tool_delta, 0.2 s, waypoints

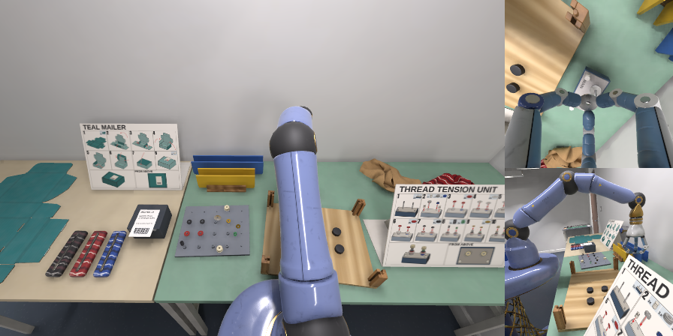R 175 644 649, 5 100 -2, 8 2 100, 23, tips 0 -21 133, 17 10 132, -16 9 132. Base. Camera 789, 0 69 72, 100 0 0

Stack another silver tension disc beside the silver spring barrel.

R480527508499503499485t500503498i496496497m505498497
